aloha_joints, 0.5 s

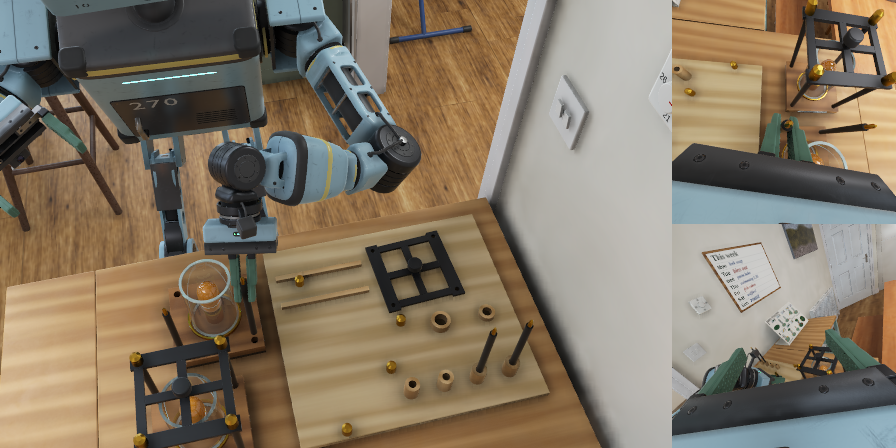R joints 91 36 -18 127 -120 71 37, 516 -144 449, 75 66 -7, 63 -75 -20, 110. L joints 100 25 -58 109 -135 99 58, 586 89 189, 61 -9 -78, -13 -99 0, 11. Torso joints 397. Base. Camera 1162 147 1134, -59 9 -81, 17 99 -1
[1.737, 0.434, -1.021, 1.897, -2.358, 1.732, 1.008, 0.10, 1.591, 0.632, -0.312, 2.223, -2.099, 1.237, 0.641, 1.00, 0.397, 0.000, 0.000, 0.000]

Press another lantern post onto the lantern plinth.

[1.691, 0.445, -1.049, 1.906, -2.409, 1.687, 1.019, 0.00, 1.591, 0.632, -0.312, 2.223, -2.099, 1.238, 0.641, 1.00, 0.397, 0.000, 0.000, 0.000]
